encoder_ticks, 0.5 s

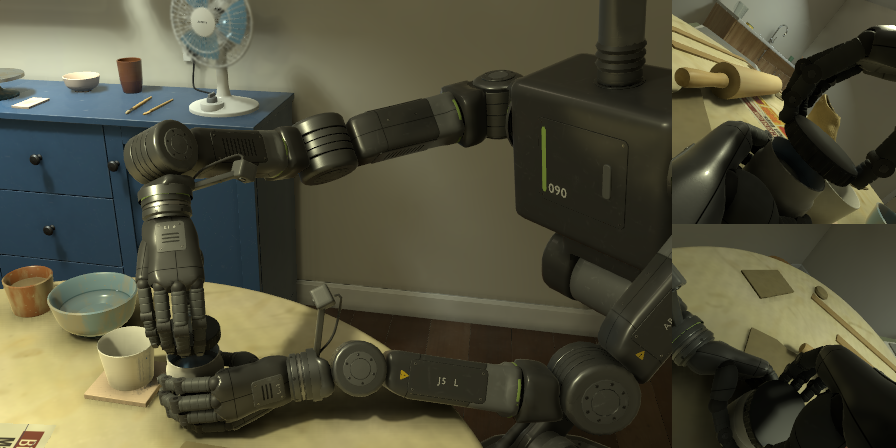R joints 91 13 -51 40 84 -81 -50, 689 -99 120, 0 0 -100, 33 95 0, 66, tips 15 4 125, 21 85 126, 4 85 125, -12 79 122, -27 82 109. L joints 45 -7 -33 67 -20 -17 112, 700 -112 50, 47 -86 -18, -88 -46 -10, 53, tips 18 -10 124, 20 -79 125, 3 -78 125, -13 -79 121, -28 -79 109. Torso joints 169. Camera 932 614 586, -49 -77 -41, -84 54 0
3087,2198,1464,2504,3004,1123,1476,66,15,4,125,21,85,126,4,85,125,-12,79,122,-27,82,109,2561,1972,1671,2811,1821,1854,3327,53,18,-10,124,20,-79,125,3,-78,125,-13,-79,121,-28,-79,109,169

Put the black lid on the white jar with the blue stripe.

3069,2192,1464,2498,2998,1141,1466,51,17,48,117,20,54,120,4,73,123,-12,77,122,-27,82,109,2562,1972,1671,2810,1823,1854,3327,39,16,-56,110,20,-53,119,4,-62,121,-12,-73,121,-27,-75,109,169
